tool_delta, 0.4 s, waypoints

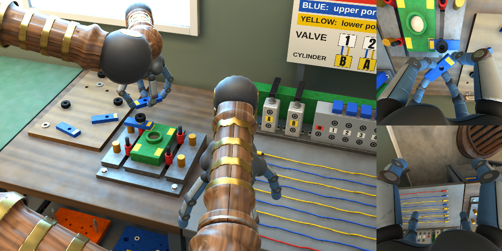R 71 730 659, 0 100 0, -34 0 94, 195, tips 0 -110 179, 109 0 179, 0 109 179, -109 0 179. L -156 808 1201, 0 100 0, -89 0 -46, 86, tips 0 53 179, 22 0 178, 0 -53 178, -22 0 178. Base. Camera 952, -2 61 79, 100 3 0

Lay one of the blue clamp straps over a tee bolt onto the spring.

R500500500500500500500 L591462487500500570485t500484495i479500488m500523493r520500488 B500500500
